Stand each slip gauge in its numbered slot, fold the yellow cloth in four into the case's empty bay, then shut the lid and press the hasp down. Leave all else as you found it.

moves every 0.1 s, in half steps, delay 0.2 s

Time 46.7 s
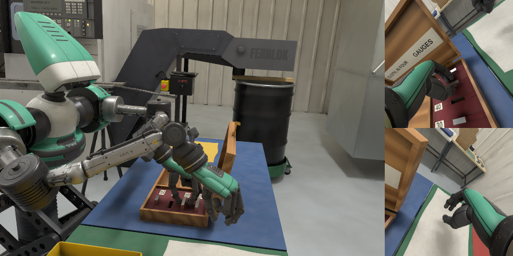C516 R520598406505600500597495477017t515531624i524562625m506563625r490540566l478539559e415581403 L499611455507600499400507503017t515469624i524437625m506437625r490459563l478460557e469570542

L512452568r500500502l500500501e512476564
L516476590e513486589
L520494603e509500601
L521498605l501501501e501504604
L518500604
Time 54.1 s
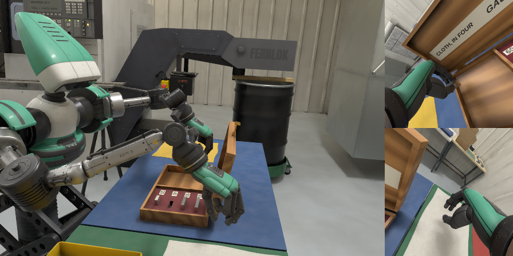C516 R520598406505600500597495477017t515531624i524562625m506563625r490540566l478539559e415581403 L508601511498600508400497508004t515464624i523445626m506445625r490457556l478459551e466566590

L465498398501502504500
L463498398503502503500
L463498398503502503500
L465498398e497488399
L467500403501502502500e490486402
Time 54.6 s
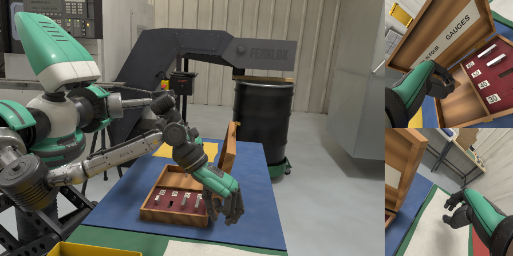C516 R520598406505600500597495477017t515531624i524562625m506563625r490540566l478539559e415581403 L498601483495599511401494509004t515464624i523445626m506445625r490457556l478459551e471564562

L471498413501502504500
L473502427501502504500
L480508439
L489514459
L500520481
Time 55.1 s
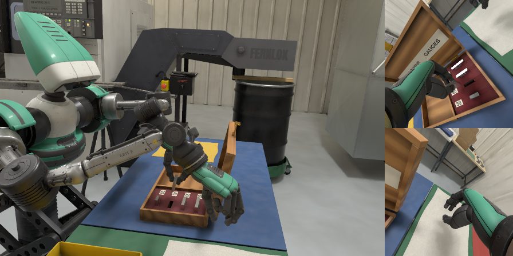C516 R520598406505600500597495477017t515531624i524562625m506563625r490540566l478539559e415581403 L490601459492599513401490511004t515464624i523445626m506445625r490457556l478459551e467563540

L502520495
L502514499
L502510499
L500508500
L501506502
